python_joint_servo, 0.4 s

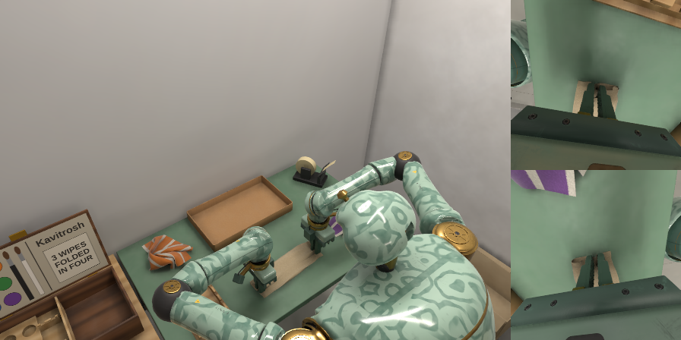R joints 108 36 -104 115 115 -93 17, 462 -132 14, 0 0 -100, -100 0 0, 9. L joints 106 32 -102 115 114 -94 22, 453 103 14, 0 -1 -100, 100 0 0, 8. Torso joints 201. Base. Camera -163 510 1087, 64 -43 -64, -58 -81 -4
right.servo_j([1.883, 0.631, -1.820, 2.008, 2.005, -1.617, 0.290])
right.gripper.move(0.009)
left.servo_j([1.845, 0.560, -1.775, 2.009, 1.997, -1.648, 0.380])
left.gripper.move(0.008)
torso.move(0.201)
base.move(0.000, 0.000, 0.000)

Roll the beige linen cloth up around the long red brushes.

right.servo_j([1.882, 0.630, -1.819, 2.002, 2.007, -1.617, 0.285])
right.gripper.move(0.006)
left.servo_j([1.840, 0.561, -1.775, 2.003, 1.992, -1.646, 0.373])
left.gripper.move(0.006)
